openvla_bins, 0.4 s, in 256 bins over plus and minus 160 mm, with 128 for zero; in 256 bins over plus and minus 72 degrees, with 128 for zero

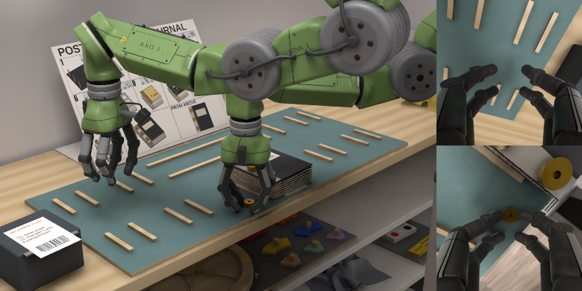R 55 112 1303, 2 92 38, 98 6 -20, 20, tips 18 -15 146, 18 21 147, -18 15 147, -18 -15 147. L -199 49 1245, 2 92 38, -48 35 -81, 32, tips 18 24 147, 18 -24 146, -18 -24 147, -18 24 146. Base. Camera 626, -2 -92 -38

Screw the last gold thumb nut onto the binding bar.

128 128 128 128 128 128 2 128 137 124 128 118 123 128 116 122 128 140 122 128 128 128 128 128 128 66 128 128 128 128 128 128 128 128 128 128 128 128 128 128 128
